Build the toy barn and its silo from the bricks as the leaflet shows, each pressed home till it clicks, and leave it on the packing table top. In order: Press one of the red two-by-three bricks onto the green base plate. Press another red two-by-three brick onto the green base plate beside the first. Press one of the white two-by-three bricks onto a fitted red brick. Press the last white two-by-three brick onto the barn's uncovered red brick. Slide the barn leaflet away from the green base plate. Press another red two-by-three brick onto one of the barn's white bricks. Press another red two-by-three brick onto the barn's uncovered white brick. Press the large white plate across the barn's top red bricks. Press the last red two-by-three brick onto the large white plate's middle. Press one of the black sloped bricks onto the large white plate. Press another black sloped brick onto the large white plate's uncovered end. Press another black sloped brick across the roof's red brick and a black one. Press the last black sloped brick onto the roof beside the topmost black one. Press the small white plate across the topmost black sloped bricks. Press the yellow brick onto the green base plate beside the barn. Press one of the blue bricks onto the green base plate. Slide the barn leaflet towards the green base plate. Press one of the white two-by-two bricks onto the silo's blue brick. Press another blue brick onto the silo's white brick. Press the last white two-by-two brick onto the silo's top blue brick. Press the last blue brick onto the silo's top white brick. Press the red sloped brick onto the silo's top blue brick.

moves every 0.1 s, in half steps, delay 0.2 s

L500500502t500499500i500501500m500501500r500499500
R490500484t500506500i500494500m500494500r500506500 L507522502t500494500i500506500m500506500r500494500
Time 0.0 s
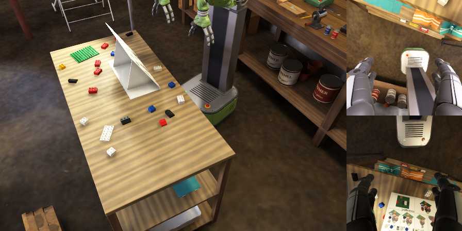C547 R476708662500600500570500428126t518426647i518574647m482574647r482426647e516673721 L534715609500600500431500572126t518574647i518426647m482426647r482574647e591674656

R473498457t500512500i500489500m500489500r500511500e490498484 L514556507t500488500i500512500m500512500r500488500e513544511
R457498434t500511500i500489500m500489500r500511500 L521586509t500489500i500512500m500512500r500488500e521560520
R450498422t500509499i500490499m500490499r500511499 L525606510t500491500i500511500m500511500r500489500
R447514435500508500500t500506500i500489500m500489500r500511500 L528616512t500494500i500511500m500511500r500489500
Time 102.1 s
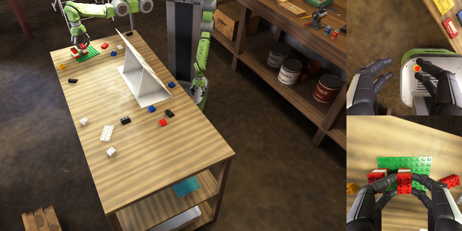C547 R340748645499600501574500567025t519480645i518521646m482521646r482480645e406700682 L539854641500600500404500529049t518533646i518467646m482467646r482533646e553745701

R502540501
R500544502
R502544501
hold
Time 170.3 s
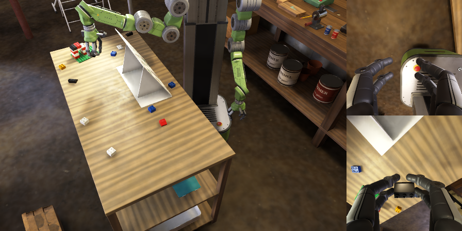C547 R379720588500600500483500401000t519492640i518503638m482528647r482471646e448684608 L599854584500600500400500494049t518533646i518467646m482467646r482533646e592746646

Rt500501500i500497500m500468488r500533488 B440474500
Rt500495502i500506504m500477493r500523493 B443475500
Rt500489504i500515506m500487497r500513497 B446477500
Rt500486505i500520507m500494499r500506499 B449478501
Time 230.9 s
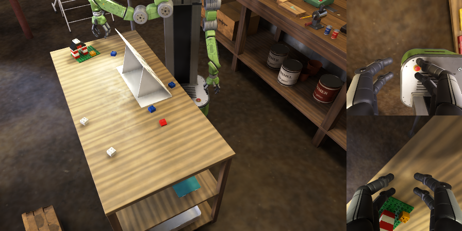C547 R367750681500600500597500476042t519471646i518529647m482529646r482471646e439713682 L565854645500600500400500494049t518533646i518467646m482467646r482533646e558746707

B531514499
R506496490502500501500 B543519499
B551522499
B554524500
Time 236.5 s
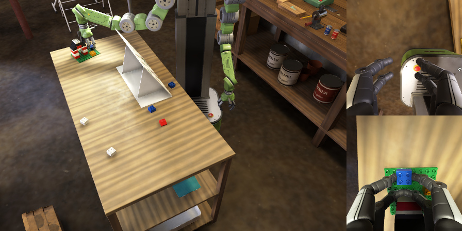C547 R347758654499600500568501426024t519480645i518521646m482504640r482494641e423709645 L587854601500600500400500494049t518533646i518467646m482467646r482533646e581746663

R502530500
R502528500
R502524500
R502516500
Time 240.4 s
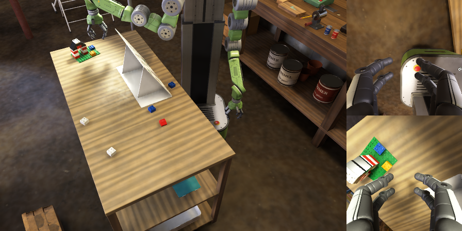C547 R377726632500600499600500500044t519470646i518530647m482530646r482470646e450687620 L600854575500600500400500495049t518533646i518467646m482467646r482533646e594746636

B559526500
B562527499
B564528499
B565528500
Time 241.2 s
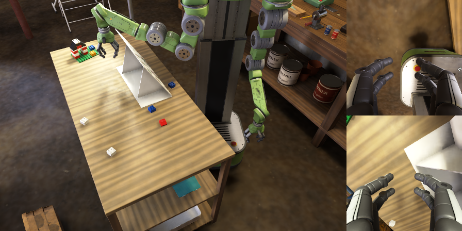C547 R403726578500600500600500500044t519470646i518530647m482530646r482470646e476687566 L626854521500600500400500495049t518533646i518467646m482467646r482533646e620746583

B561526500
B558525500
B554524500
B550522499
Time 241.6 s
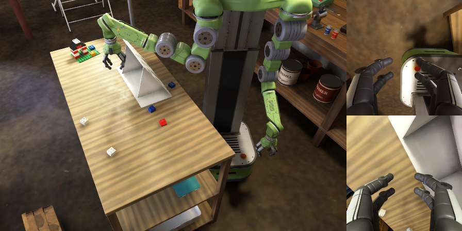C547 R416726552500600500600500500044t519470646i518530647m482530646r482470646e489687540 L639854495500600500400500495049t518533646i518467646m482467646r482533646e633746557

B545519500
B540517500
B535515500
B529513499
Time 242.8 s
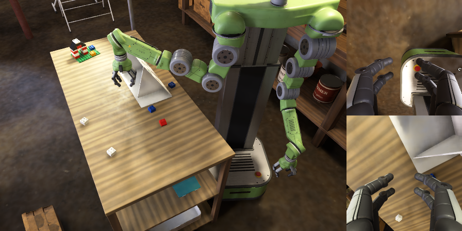C547 R431726522500600500600500500044t519470646i518530647m482530646r482470646e504687510 L654854464500600500400500495049t518533646i518467646m482467646r482533646e648746526

R517494467520486505500e521520470 Le502500500
R530492439539474509500e543544442 Le500500498
R543492422553466508500e551560432 Le500500498
R550494418561462506500e559560430
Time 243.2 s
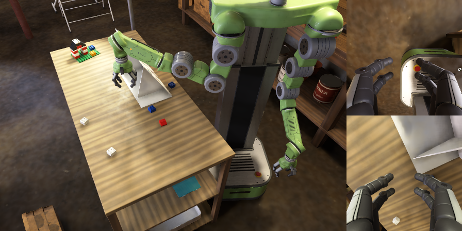C547 R435725514494598518599503513044t519470646i518530647m482530646r482470646e509691504 L654854464500600500400500495049t518533646i518467646m482467646r482533646e648746526

R558498426565460503500e565556439
R564500443565462498500e565556453 Le500498502
R574504465568466492500e569558473 Le500496500
R582512490567470490500e577562494 Le500496500
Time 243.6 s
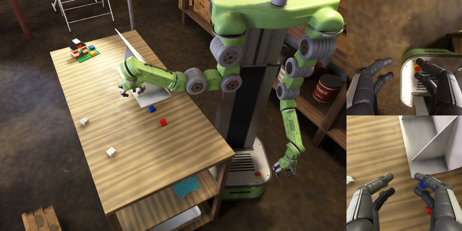C547 R446724502483582554592495538044t519470646i518530647m482530646r482470646e522704491 L654854464500600500400500495049t518533646i518467646m482467646r482533646e649747526

R585518518559478490500e580564515 Le499498496
R582520542549484490500e580562534 Le501498498
R580522557543488490500e581546544
R576522560538492489500e580528550
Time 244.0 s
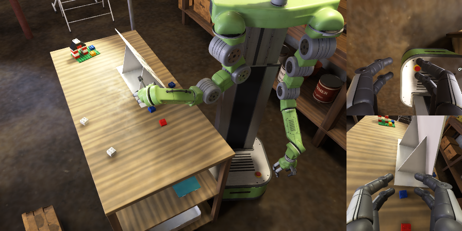C547 R465727506474551582582467547044t519470646i518530647m482530646r482470646e540718494 L654854464500600500400500495049t518533646i518467646m482467646r482533646e649746526

R567520556534494489500e572518548 Le499502502
R557516548531496490500
R534510529519498493500
hold
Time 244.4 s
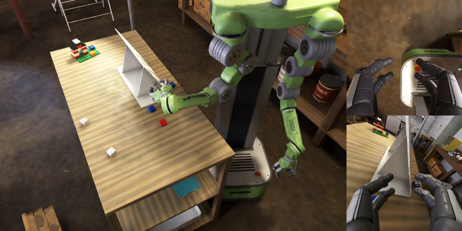C547 R478730517472534590578453542044t519470646i518530647m482530646r482470646e556723505 L655854464500600500400500495049t518533646i518467646m482467646r482533646e648746526

hold
hold
hold
hold
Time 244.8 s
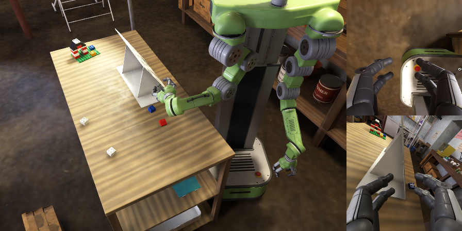C547 R479731518472532591577451540044t519470646i518530647m482530646r482470646e557723506 L655854464500600500400500495049t518533646i518467646m482467646r482533646e648746526

R497506519t500505500i500495500m500495500r500505500
R493510537500498500500
R490512544i500495500
R490512542t500504500i500495500m500495500r500504500
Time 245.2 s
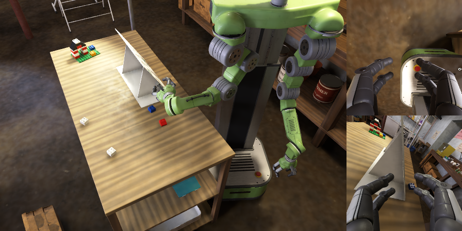C547 R478732522472532591577450541037t519473646i518527647m482527646r482473646e559725506 L655854464500600500400500495049t518533646i518467646m482467646r482533646e648746526

R489512538t500504500i500495500m500495500r500504500
R490512533t500502499i500496499m500497499
R495508520t500511497i500484495m500484495r500516495
Rt500501500i500498500m500498500r500502500
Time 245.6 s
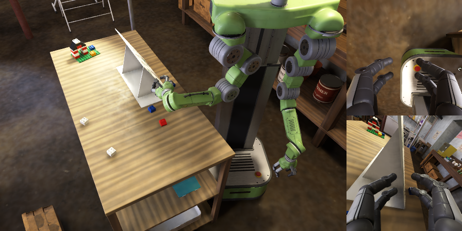C547 R475735530472532591577450541028t519478646i518522646m482522646r482477646e561727506 L655854464500600500400500495049t518533646i518467646m482467646r482533646e648746526

Rt500508498i500488496m500488497r500512496
Rt500496502i500507503m500507503r500494503
Rt500499502i500502502m500502502r500498502
Rt500501502i500501503m500500503r500500503
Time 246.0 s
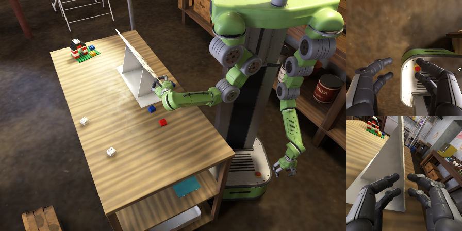C547 R475735531472532591577451541012t519484645i518513644m482513644r482487644e562727506 L655854464500600500400500495049t518533646i518467646m482467646r482533646e648746526

R500498502m500497501
Rt500506500i500495500m500495500r500505500
Rt500505500i500494500m500494500r500506500
R500500500t500505500i500494500m500494500r500506500
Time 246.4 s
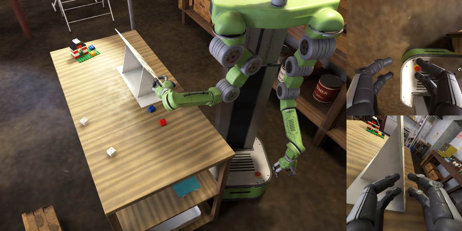C547 R475735531472532591577451541013t519485647i518514647m482514647r482486647e562727506 L655854464500600500400500495049t518533646i518467646m482467646r482533646e648746526

Rt500505500i500494500m500494500r500506500
Rt500505500i500494500m500494500r500506500
Rt500505500r500502500
Rt500503498i500494497m500494497r500506497
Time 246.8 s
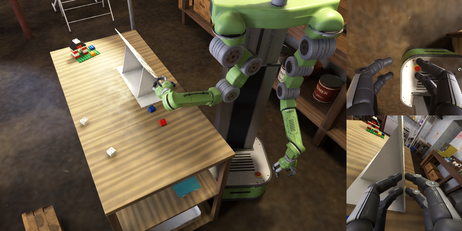C547 R475735531472532591577450541001t519491647i518508647m482508647r482491648e562727506 L655854464500600500400500495049t518533646i518467646m482467646r482533646e648746526

Rt499509495i500486492m500485492r500515492
Rt499514492i500478487m500478487r500523487
R499500502t500516492i500478487m500477487r500524487
R483500516t500515492
R467500533m500478488
R459498541
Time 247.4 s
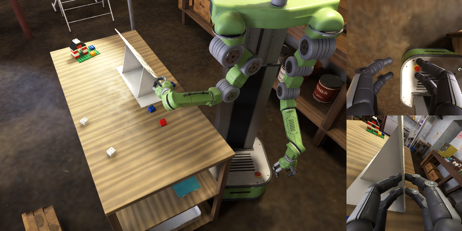C547 R474735532472531591577450541000t519493646i518506646m482506646r482493646e561728505 L655854464500600500400500495049t518533646i518467646m482467646r482533646e648746526

R457498543
R457498543
R459498543
R462498540500498502500
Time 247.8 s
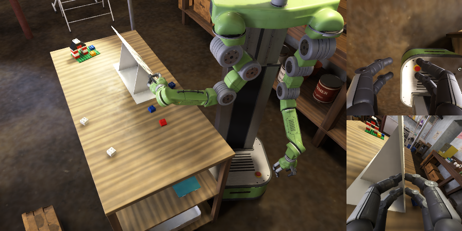C547 R466735541472532591577450541000t518493646i518506646m482506646r482493646e555730502 L654854464500600500400500495049t518533646i518467646m482467646r482533646e648746526

R467498535
R480498521
hold
R500498500
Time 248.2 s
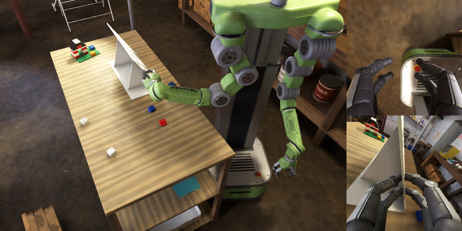C547 R458735549472531591577451541000t518493646i518506646m482506646r482493646e550731501 L654854464500600500400500495049t518533646i518467646m482467646r482533646e648746526

hold
Rt500511495i500483492m500483491r500518491
Rt500504499i500494498m500494498r500506498
Rt500499500i500501500m500501500r500499500
Rt500499500m500501500r500499500
R503498497t500498499i500502499m500502499r500499499
R509492477t500498499i500502499m500502499r500498499
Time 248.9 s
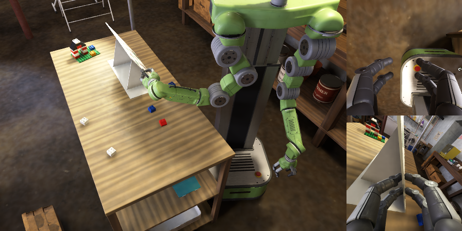C547 R458735549471531591577451541000t518491647i518507647m482508647r482491647e550731501 L654854464500600500400500495049t518533646i518467646m482467646r482533646e648746526

R514484455t500495500i500507500m500507500r500494500
R518480446t500489500i500512500m500512500r500489500
R516482447498500499500t500485500i500516500m500516500r500485500
R497494439489500497500t500485500i500516500m500516500r500484500
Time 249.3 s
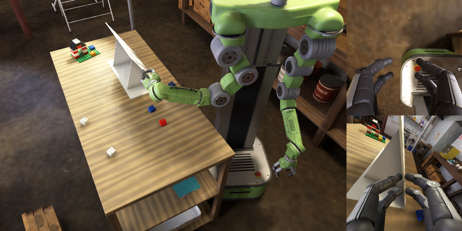C547 R460732541471531591577451541012t518485646i518514646m482514646r482486647e551730501 L654854464500600500400500495049t518533646i518467646m482467646r482533646e648746526

R478506427480500493500
R465514408470500489500
R460516395464500488500
R458516389460500487500
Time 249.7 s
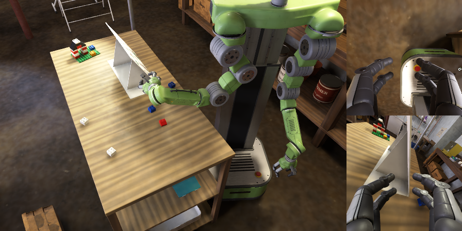C547 R458732527472542587575453547041t518471646i518528646m482528646r482471647e542726498 L655854464500600500400500495049t518533646i518467646m482467646r482533646e648746526

R458516389458500488500
R458516387460500487500
R458516389460498487500
R458516389458498488500e438452464
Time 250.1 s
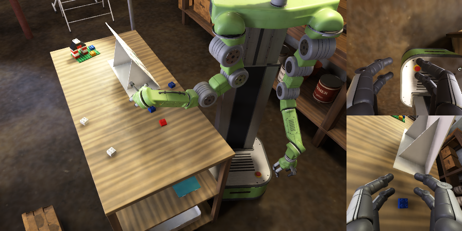C547 R447738499479569569571462560043t518470646i518529646m482530646r482470647e526718489 L654854464500600500400500495049t518533646i518467646m482467646r482533646e648746526

R458518389458500488500e440448465 Le500498498
R458518389458500490500e440454465
R459518391458498490500
R459516391458498490500
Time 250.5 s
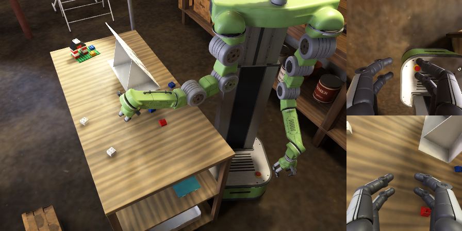C547 R438743474487588546568474569043t518470646i518529646m482530646r482470647e512707480 L654854464500600500400500495049t518533646i518467646m482467646r482533646e648746526

R459520391458500490500
R457518391458500490500
R458518395460498489500
R467522415467498492500
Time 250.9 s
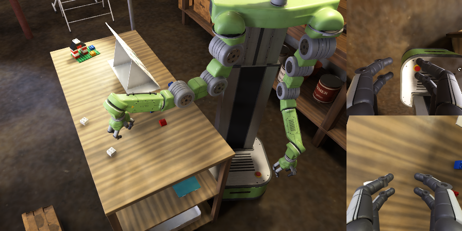C547 R429747448495598519566489574043t518470646i518530646m482530646r482470647e498704472 L654854464500600500400500495049t518533646i518467646m482467646r482533646e648746526

R477522442474500496500
R489514472484502500500
R497504495
hold
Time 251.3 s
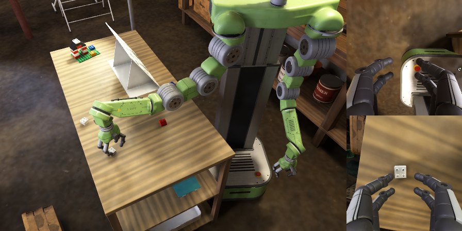C547 R424751434500600502565499576043t518470646i518530646m482530646r482470647e491703469 L654854464500600500400500495049t518533646i518467646m482467646r482533646e648746526

hold
hold
hold
R501498504
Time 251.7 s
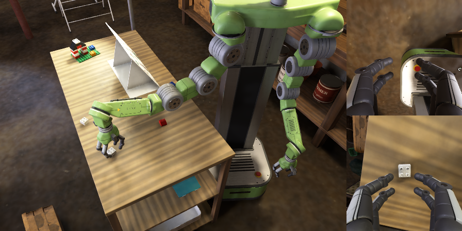C547 R424752434500600500565500576043t518470646i518530646m482530646r482470647e491704469 L654854464500600500400500495049t518533646i518467646m482467646r482533646e648746526

R501498504
hold
hold
R500512502
R501528504500498500500
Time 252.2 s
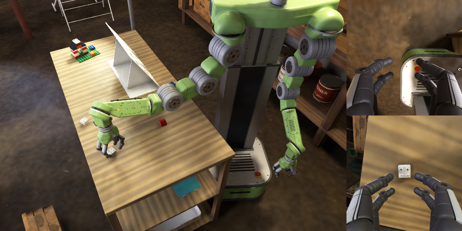C547 R424752434500600500565500576043t518470646i518530646m482530646r482470647e491704469 L654854464500600500400500495049t518533646i518467646m482467646r482533646e648746526

R503534503
R503530503
R503518503
hold
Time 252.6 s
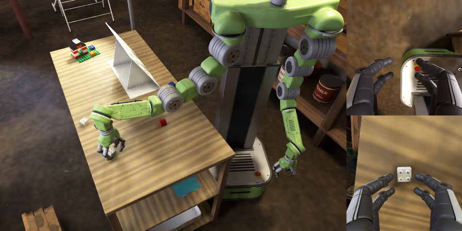C547 R424759434500600501565500576043t518470646i518530646m482530646r482470647e491707470 L654854464500600500400500495049t518533646i518467646m482467646r482533646e648746526

hold
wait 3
R502496500
hold
hold
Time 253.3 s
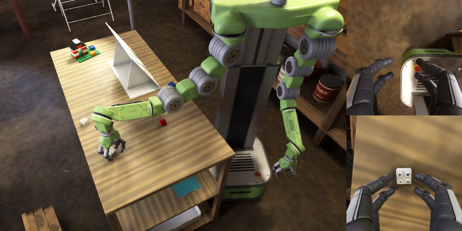C547 R424759434500600500565500576043t518470646i518530646m482530646r482470647e492707470 L654854464500600500400500495049t518533646i518467646m482467646r482533646e648746526

hold
Rt500505500i500495500m500495500r500506500
Rt500511500i500489500m500489500r500511500
Rt500511500i500489500m500488500r500512500
Rt500511500i500489500m500488500r500512500
Rt500506498i500490497m500491497r500510497
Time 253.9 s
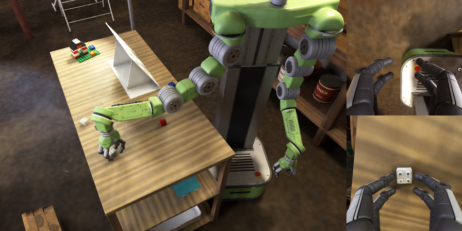C547 R424759434500600500565500576028t518478647i518523647m482521647r482478647e491707470 L654854464500600500400500495049t518533646i518467646m482467646r482533646e648746526

Rt500517492i500474488m500479489r500522489
Rt500526486i500461478m500469481r500532480
R503492503t500528486i500462478
R501466506500502500500t500530485i500460478m500477487r500523486
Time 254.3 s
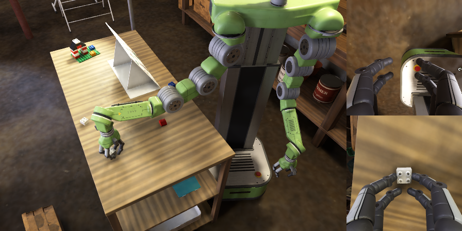C547 R424759434500600500565500576025t518479646i518521646m482507641r482494641e491707470 L654854464500600500400500495049t518533646i518467646m482467646r482533646e648746526

R501438514500510500500
R503420538498528500500
R505414563500548500500
R503412578500558498500e503452536 Le500502500
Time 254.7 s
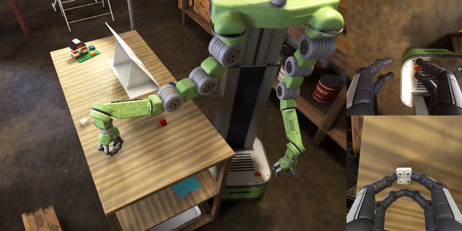C547 R424750436500600500569500572025t518480646i518521646m482505640r482495641e491704472 L654854464500600500400500495049t518533646i518467646m482467646r482533646e648746526

R503412580500560498500e506430540 Le500502502
R503412582501562498500e510420541 Le502502501
R505414579502560500500e511418538 Le500502500
R504428567502552500500e508432531 Le500500502
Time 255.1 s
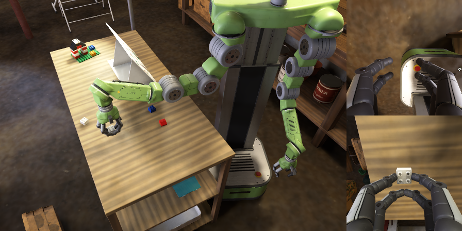C547 R424732452499600499593501537025t518480646i518521646m482505641r482495641e493691480 L654854464500600500400500495049t518533646i518467646m482467646r482533646e648746526

R503446553501540498500
R501470531500522498500
hold
R502498501
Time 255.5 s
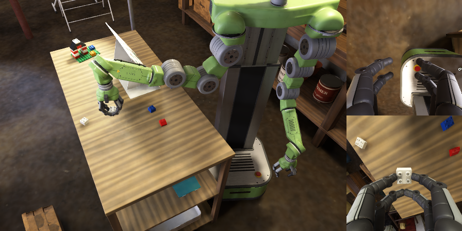C547 R425718465500600500600500503025t518480646i518521646m482505641r482495641e495681485 L654854464500600500400500495049t518533646i518467646m482467646r482533646e648746526

R502498500502500500500
hold
R502498501
B497499500
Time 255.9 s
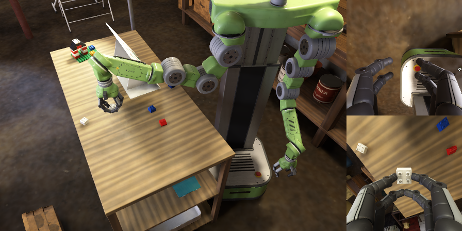C547 R425718465500600500600500502025t518480646i518521646m482505641r482495641e494681485 L654854464500600500400500495049t518533646i518467646m482467646r482533646e648746526

B491496500
B485494500
B480491500
B474489500
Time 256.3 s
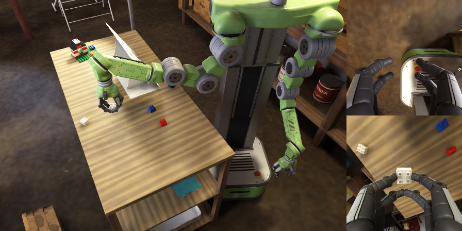C547 R423718468500600501600500502025t518480646i518521646m482505641r482495641e493681489 L653854467500600500400500495049t518533646i518467646m482467646r482533646e647746529

B468486500
B463484500
B458482500
B454481500
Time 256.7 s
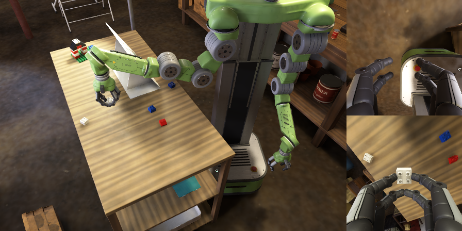C547 R418718480500600500600500502025t518480646i518521646m482505641r482495641e486681502 L647854478500600500400500495049t518533646i518467646m482467646r482533646e640746543

B450479500
B446477500
B443476501
B440474501
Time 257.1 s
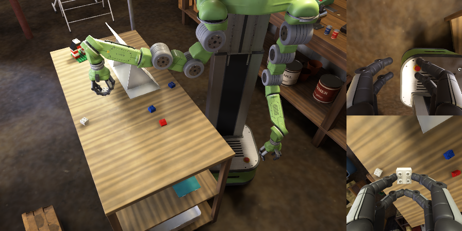C547 R408718500500600500600500502025t518480646i518521646m482505641r482495641e476681523 L638854499500600500400500495049t518533646i518467646m482467646r482533646e630746564

B438473500
B436473500
B435473500
B434472500
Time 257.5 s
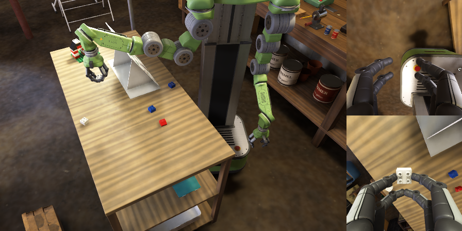C547 R393718530500600500600500502025t518480646i518521646m482505641r482495641e463681550 L623854528500600500400500495049t518533646i518467646m482467646r482533646e617746591

B433471500
B434472500
B435472500
B437473500
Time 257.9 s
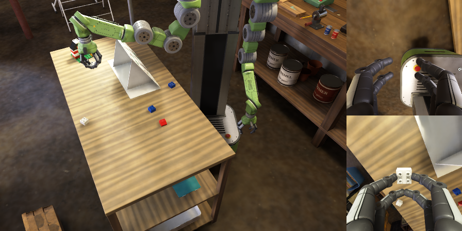C547 R381718555500600500600500502025t518480646i518521646m482505641r482495641e449681578 L611854554500600500400500495049t518533646i518467646m482467646r482533646e603746619

B438474501
B440475501
B443476500
B448477500
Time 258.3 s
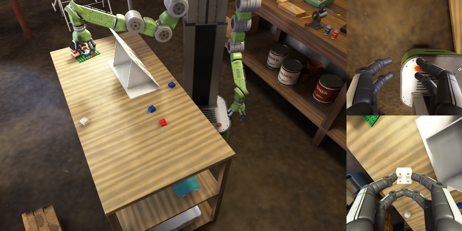C547 R367718585500600500600500502025t518480646i518521646m482505641r482495641e437681605 L597854584500600500400500495049t518533646i518467646m482467646r482533646e590746646

B451479500
B455481500
B460483500
B465485500
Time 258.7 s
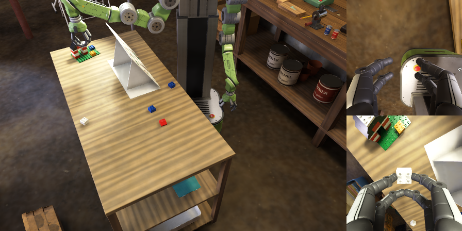C547 R357718605500600500600500502025t518480646i518521646m482505641r482495641e426681626 L587854603500600500400500495049t518533646i518467646m482467646r482533646e580746668

B470487500
B475490500
B481492500
B487494500
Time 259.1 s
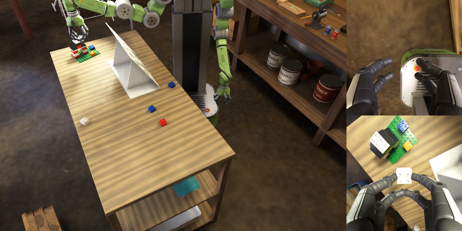C547 R350718620500600500600500502025t518480646i518521646m482505641r482495641e420681640 L579854619500600500400500495049t518533646i518467646m482467646r482533646e573746681

B493497500
hold
hold
hold
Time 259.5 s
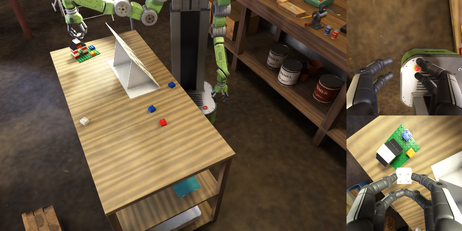C547 R348718624500600500600500502025t518480646i518521646m482505641r482495641e418681643 L578854623500600500400500495049t518533646i518467646m482467646r482533646e572746685

hold
hold
R500514533500524500500
R501530564500548500500
